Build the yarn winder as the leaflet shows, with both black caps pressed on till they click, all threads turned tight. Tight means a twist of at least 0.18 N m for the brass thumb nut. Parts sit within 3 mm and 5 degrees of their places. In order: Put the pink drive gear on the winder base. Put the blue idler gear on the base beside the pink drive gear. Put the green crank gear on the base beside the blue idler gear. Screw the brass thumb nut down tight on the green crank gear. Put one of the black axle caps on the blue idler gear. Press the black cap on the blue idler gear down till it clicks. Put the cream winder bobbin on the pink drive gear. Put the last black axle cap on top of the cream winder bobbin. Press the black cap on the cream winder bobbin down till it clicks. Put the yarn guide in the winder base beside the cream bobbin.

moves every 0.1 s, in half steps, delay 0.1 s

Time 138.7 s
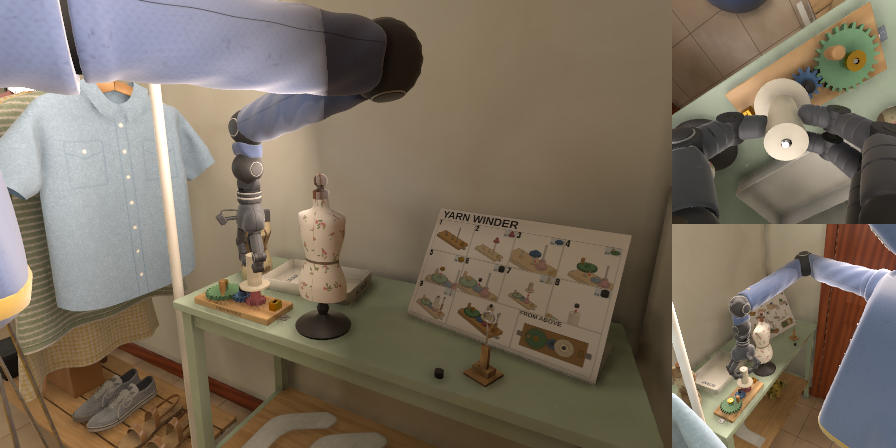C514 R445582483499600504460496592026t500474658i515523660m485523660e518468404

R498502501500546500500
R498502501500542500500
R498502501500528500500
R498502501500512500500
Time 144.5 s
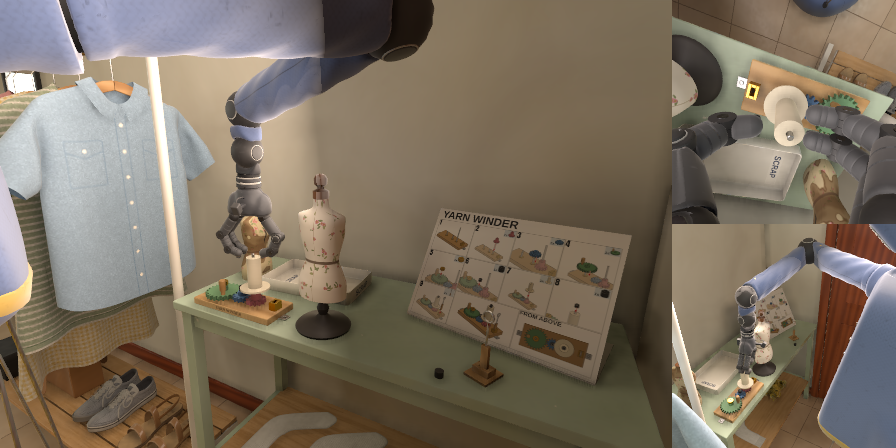C514 R447571474498600505403497526043t500467658i515532660m485533660e520453399

R552504404508508494500m500499500e552504397
R565514412507508495500e551514390
R572518422505508497500e546516389
R579520429502508496500e542516387
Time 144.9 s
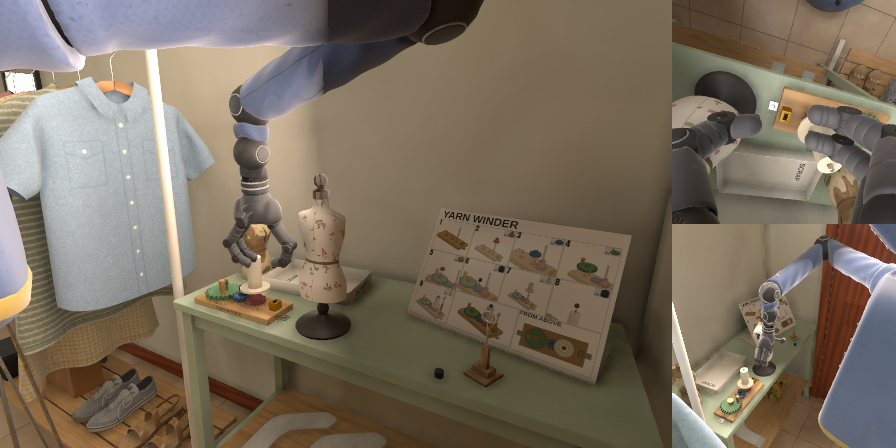C514 R461573453502599512405498532044t500466659i515533660m485533660e532453373

R585518437500508497500e535516387
R590516440500506497500e529514386
R594516445499506498500e524516389
R596516449497506500500e517514397
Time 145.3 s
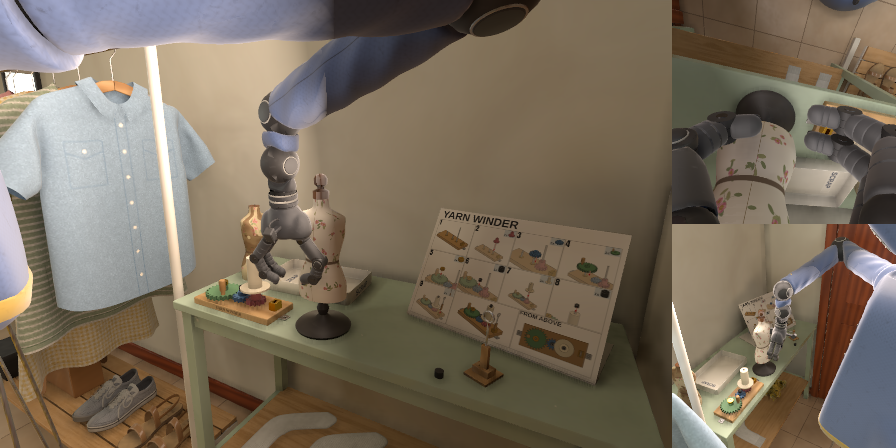C514 R481577440504599512407499537044t500466659i515533660m485533660e539456350

R598518452496504501500e511514406
R599518456496504501500e507512414
R599518459496504501500e504512423
R600520458493504500500e505514428
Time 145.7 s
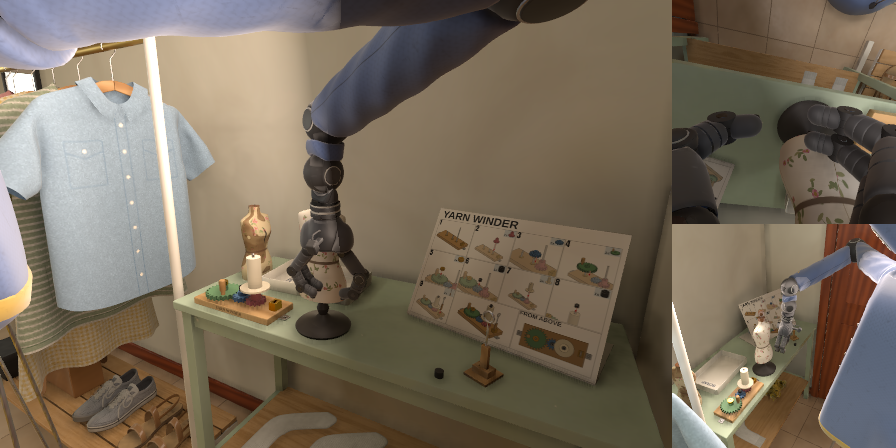C514 R502582430503600509408499539044t500466659i515533660m485533660e541458331

R603518458493504500500e502512437
R601520459494504502500e499510447
R600520461496504501500e498512452
R600516461494506499500e499510461
